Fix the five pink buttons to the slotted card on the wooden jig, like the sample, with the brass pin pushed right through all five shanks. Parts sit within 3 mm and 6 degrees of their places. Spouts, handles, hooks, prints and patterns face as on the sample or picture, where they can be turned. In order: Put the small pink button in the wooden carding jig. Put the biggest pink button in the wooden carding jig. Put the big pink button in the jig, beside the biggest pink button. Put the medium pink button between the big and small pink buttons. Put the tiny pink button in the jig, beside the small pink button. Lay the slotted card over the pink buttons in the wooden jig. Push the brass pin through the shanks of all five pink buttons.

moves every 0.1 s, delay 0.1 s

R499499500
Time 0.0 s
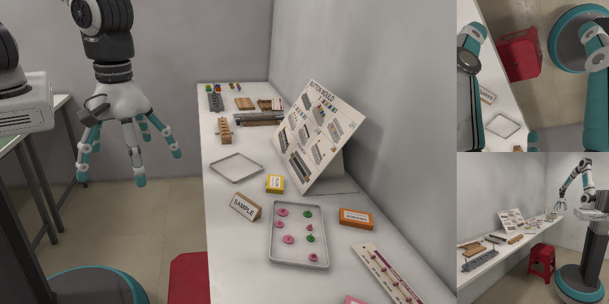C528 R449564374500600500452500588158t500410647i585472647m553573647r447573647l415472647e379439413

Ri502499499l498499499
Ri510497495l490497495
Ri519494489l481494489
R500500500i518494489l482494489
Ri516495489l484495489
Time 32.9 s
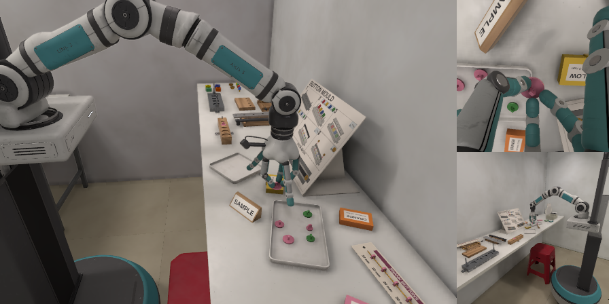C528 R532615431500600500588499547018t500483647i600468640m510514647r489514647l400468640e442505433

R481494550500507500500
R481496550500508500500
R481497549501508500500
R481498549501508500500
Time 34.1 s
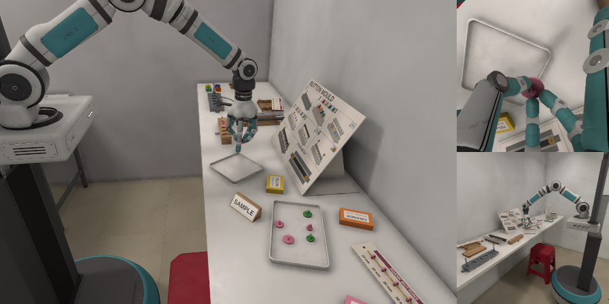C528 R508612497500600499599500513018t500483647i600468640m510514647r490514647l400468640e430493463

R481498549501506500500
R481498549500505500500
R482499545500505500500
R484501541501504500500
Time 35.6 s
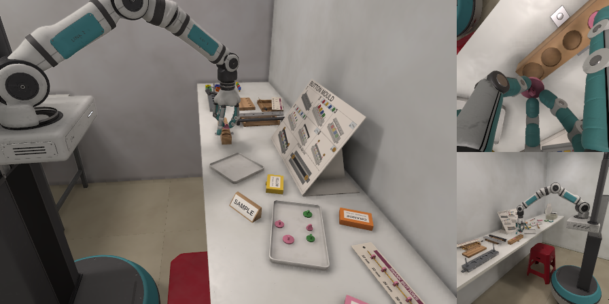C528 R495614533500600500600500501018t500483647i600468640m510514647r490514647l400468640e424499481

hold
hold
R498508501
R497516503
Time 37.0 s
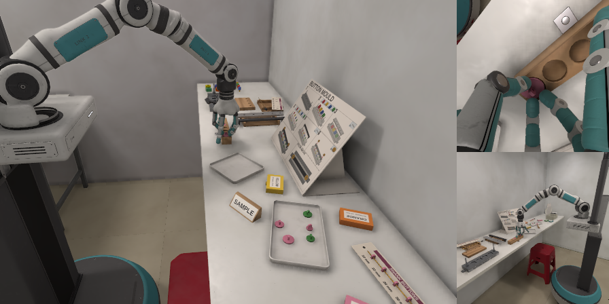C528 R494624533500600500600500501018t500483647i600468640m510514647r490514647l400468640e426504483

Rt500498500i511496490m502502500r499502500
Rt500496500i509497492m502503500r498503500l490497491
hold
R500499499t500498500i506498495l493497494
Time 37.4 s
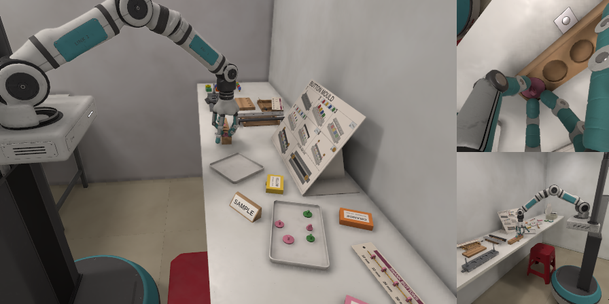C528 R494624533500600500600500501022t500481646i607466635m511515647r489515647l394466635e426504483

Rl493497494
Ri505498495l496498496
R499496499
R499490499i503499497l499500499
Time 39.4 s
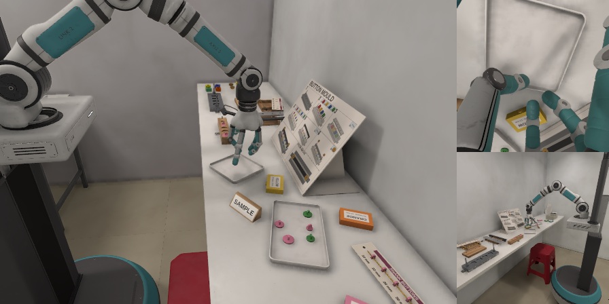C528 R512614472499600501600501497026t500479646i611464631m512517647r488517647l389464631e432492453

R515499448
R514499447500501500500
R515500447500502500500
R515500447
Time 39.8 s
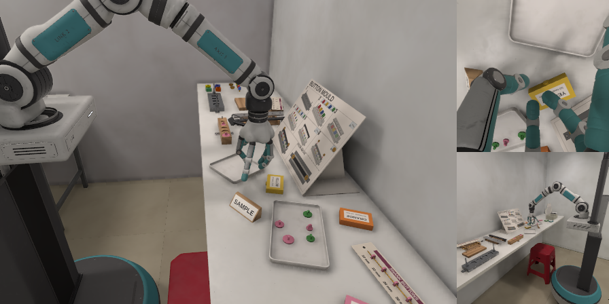C528 R520614447500600500600500495026t500479646i611464631m512517647r488517647l389464631e436495440

R515499448
R515499448500501500500
R515499448
R514500448499501500500
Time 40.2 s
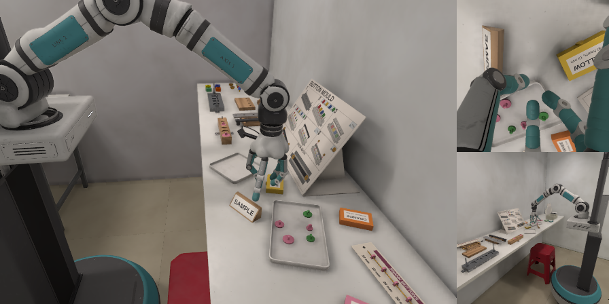C528 R527615425500600501600500493026t500479646i611464631m512517647r488517647l389464631e439501429

R514500448
R515501448500501499500
R514503451500501499500
R512505456
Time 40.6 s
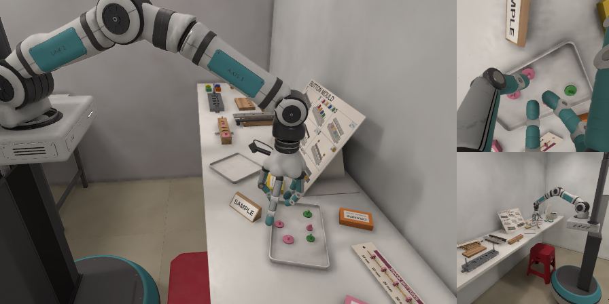C528 R533615402500600501600500492026t500479646i611464631m512517647r488517647l389464631e443511419

R509508465
R506511476
R503510486
R501505495
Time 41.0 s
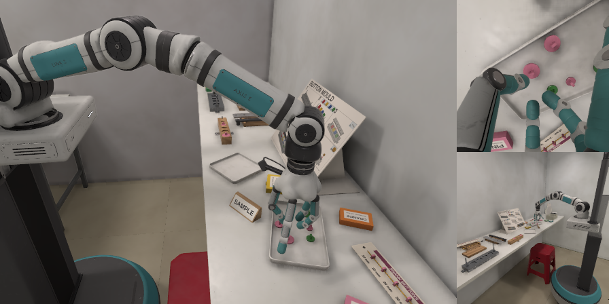C528 R537619389500600501600500492026t500479646i611464631m512517647r488517647l389464631e445519414

hold
hold
R499498500500501500500
hold
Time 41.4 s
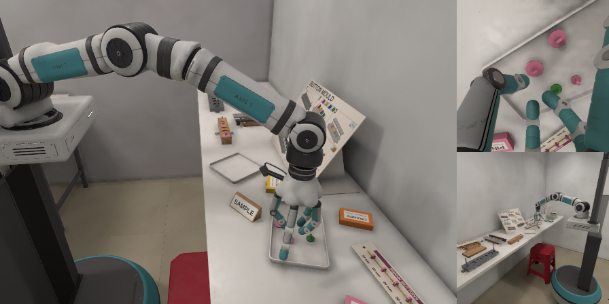C528 R537620388500600500600500492026t500479646i611464631m512517647r488517647l389464631e445521413

R498503502t500501500m500499500r501499500
R496511506
R495518506
R496519504
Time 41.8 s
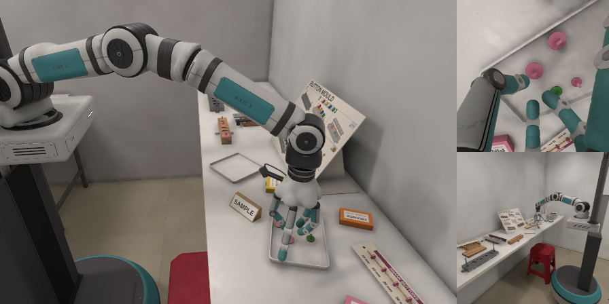C528 R537622389500600500600500491025t500480646i611464631m512516647r488516647l389464631e445522414

R498517502
R499514501
R499509500
R499503500
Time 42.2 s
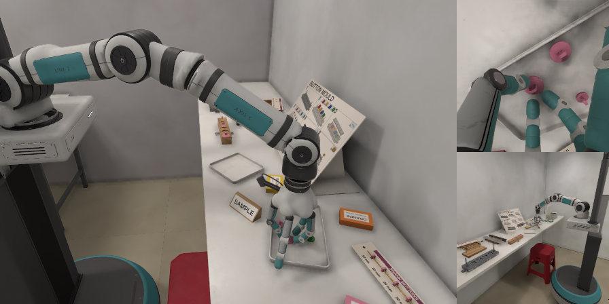C528 R536630390500600500600500491024t500480646i611464631m512516647r488516647l389464631e446525414

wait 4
R499499501
hold
hold
R498499501
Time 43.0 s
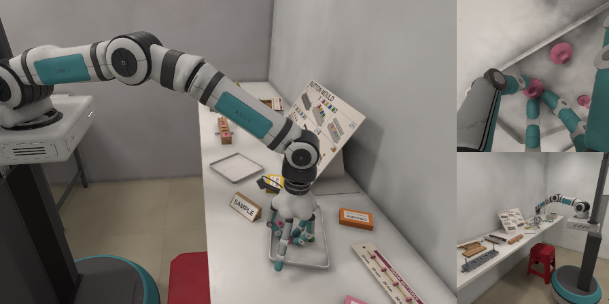C528 R536631390500600500600500491024t500480646i611464631m512516647r489516647l389464631e446526414

hold
Rt500501500i501499499m498498500r501498500
Rt500505500m497496500r503496500
Rm497496500r503496500
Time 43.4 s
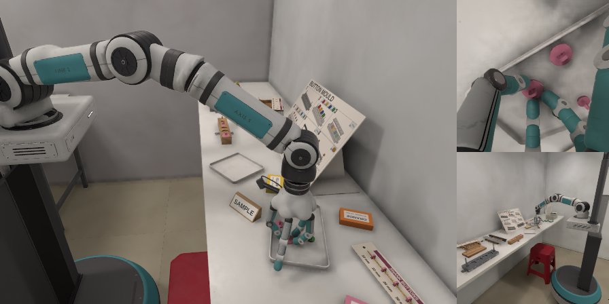C528 R536631390500600500600500491023t500480646i611464631m512516647r489516647l389464631e446525414

Rt500505500i501500499m499499500
Rt500505500r500500499
R499500500t500501500m499499499r501499499
Rt500503498i500500499m497496498r502496498l499500499
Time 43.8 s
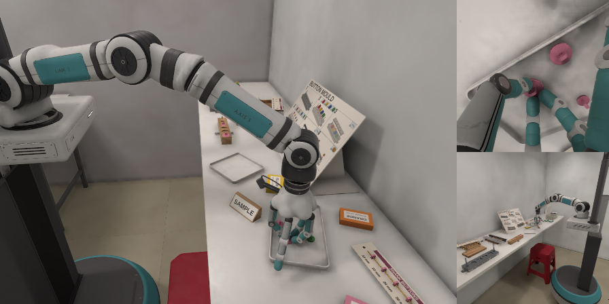C528 R536631390500600500600500491015t500486647i612464630m510513647r491513647l389464631e446525414

Rt500503497i498501502r503495498l502501502
Ri496501503l504501503
Ri497501503l504501504
Ri497501502l504501503
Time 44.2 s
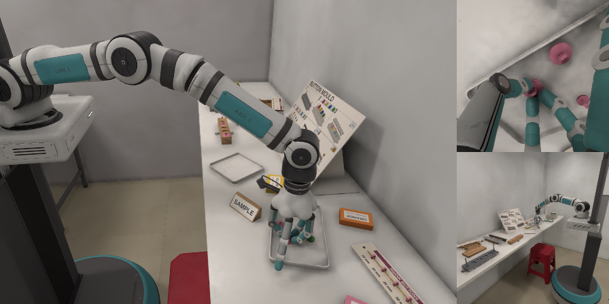C528 R536631390500600500600500491015t500485647i608465634m509512647r491512647l391465633e446526414

Ri496502503l505502504
hold
Ri495502503l504501503
R499499500
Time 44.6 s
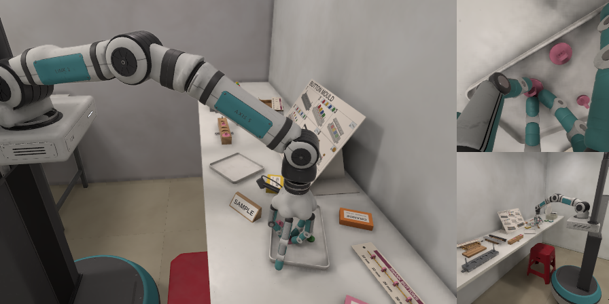C528 R536631390500600500600500491015t500485646i602467638m509512647r491512647l397467638e446526414

R499496500i495501503
R499493500
R499490500
R499488500
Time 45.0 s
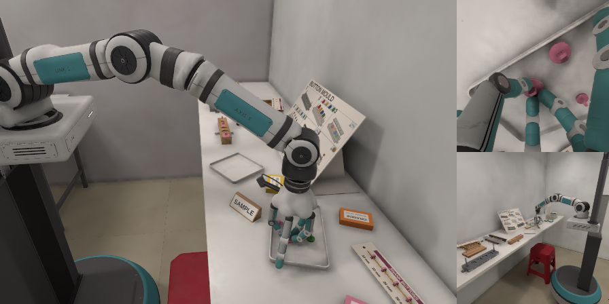C528 R536629390500600500600500491015t500485646i598468640m509512647r491512647l399467639e446524414

R499484502500501500500
R498481506500502500500
R495477514500503500500
R492475523500504500500
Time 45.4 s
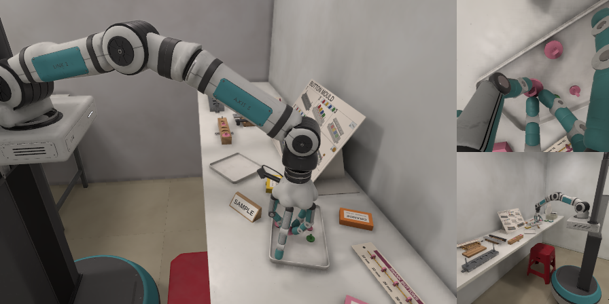C528 R536623392500600500599500489015t500485646i597468641m509512647r491512647l399467639e445520415

R489478534500506500500
R486483543500507500500
R484488549500509500500
R484492551500510500500
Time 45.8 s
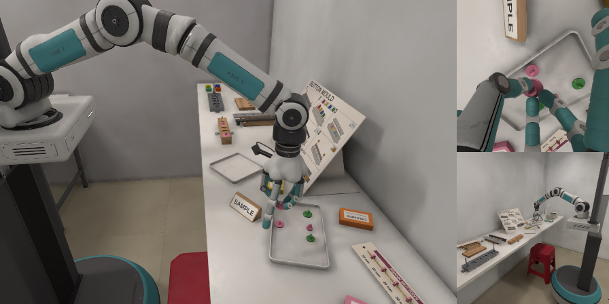C528 R531615408500600500598500480015t500485646i597468641m509512647r491512647l399467639e442507422

R484496552500512501500
R484497551501513501500
R484497551501514500500
R484497551500515500500
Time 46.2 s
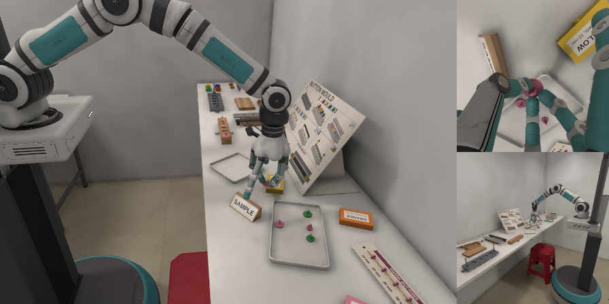C528 R525613430500600500593500462015t500485646i597468641m509512647r491512647l399467639e438498432

R484498551500515500500
R484498551501515500500
R484498551501516500500
R484498550500516500500
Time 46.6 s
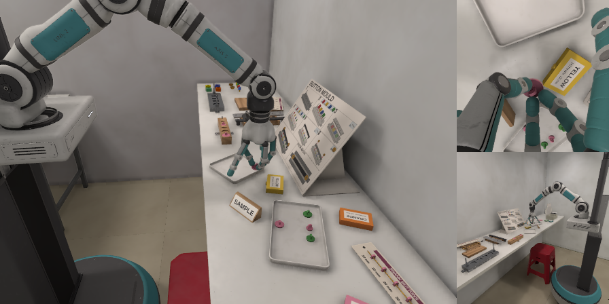C528 R518613452500600500582500442015t500485646i597468641m509512647r491512647l399467639e434493442

R484498550500516500500
R484497551501515500500
R484497551501515500500
R484498550500516500500
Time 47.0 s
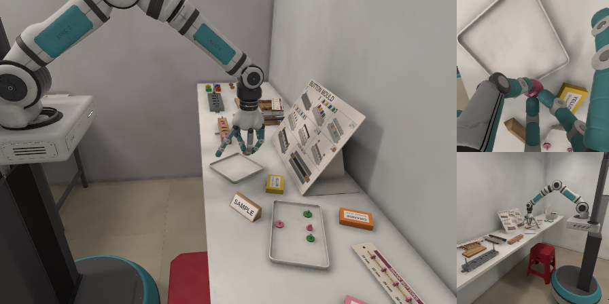C528 R512612475500600500566500425015t500485646i597468641m509512647r491512647l399467639e431491452

R484498550500516500500
R484498550501515500500
R484498550501514500500
R484497550501513500500
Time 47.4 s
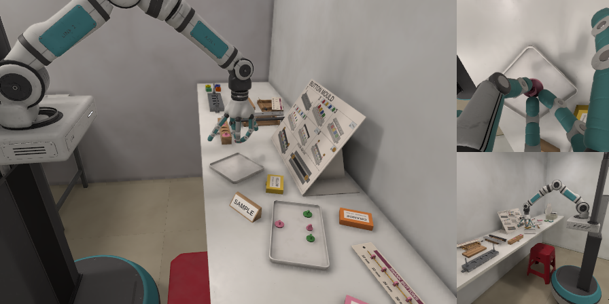C528 R505612497500600500547500412015t500485646i597468641m509512647r491512647l399467639e428491463

R484497550500512500500
R484498550500511500500
R485499550501509500500
R485499549501507500500
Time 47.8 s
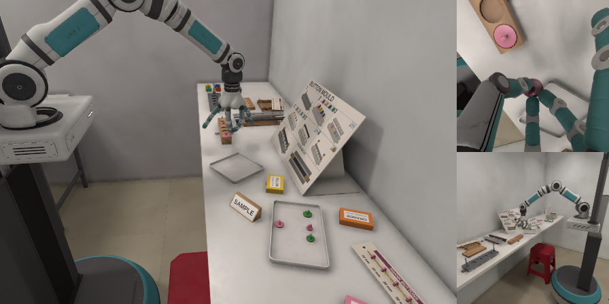C528 R499611519500600499531499405015t500485646i597468641m509512647r491512647l399467639e425494473

R486500544501506500500
R487502538501505500500
R490505530
R493507521500501500500
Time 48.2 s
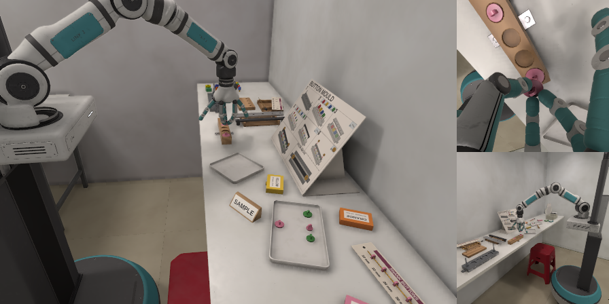C528 R493612537500600500523500403015t500485646i597468641m509512647r491512647l399467639e423499482

R496505510500501500500
hold
hold
hold
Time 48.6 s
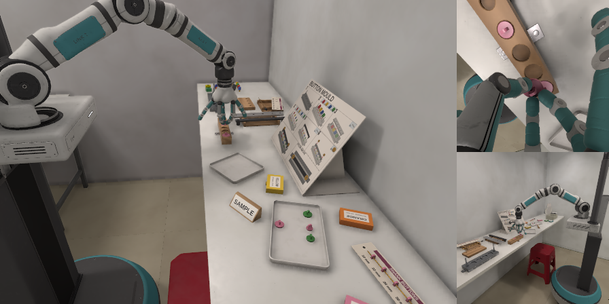C528 R492614542500600500522500402015t500485646i597468641m509512647r491512647l399467639e423502485

R499499499
hold
R499499498
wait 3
R500507501
